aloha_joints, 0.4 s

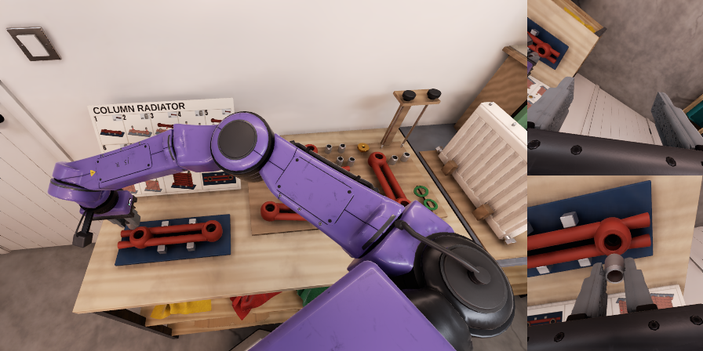R joints 98 -11 62 55 82 84 -114, 557 87 122, 12 -6 -99, 46 89 1, 24. L joints 169 1 -19 86 33 -100 12, 469 372 460, 0 0 -100, 0 100 0, 94. Torso joints 835. Base. Head -33 52. Camera 114 -41 695, 52 -34 -78, -54 -84 0
[2.956, 0.026, -0.330, 1.507, 0.573, -1.745, 0.204, 1.00, 1.713, -0.196, 1.076, 0.961, 1.437, 1.460, -1.986, 0.26, 0.835, 0.000, 0.000, 0.000, -0.575, 0.902]

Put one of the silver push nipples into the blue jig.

[2.956, 0.026, -0.329, 1.507, 0.573, -1.745, 0.204, 1.00, 1.636, -0.218, 1.047, 0.944, 1.406, 1.396, -1.941, 0.14, 0.835, 0.000, 0.000, 0.000, -0.572, 0.901]
